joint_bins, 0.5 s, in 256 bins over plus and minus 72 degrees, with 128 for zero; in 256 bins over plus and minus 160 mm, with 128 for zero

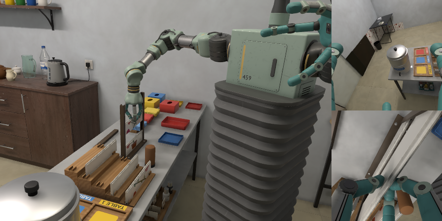R joints 73 101 -109 105 -114 64 49, 231 -587 184, 0 1 -100, -49 87 0, 4, tips 0 -12 145, 5 7 142, -4 7 143. L joints 59 59 -4 140 -122 93 -77, 422 210 656, 74 -61 -29, -59 -79 15, 142, tips 0 82 147, 71 -41 147, -71 -41 147. Torso joints 497. Base. Camera 957 450 694, -64 -69 -34, -75 66 4

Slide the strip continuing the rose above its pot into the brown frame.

121 118 118 119 134 107 137 80 128 128 128 128 128 128 128 128 128 128 128 128 128 128 128 128 255 128 128 128 128 128 128 128 128 128 128 128 128 128
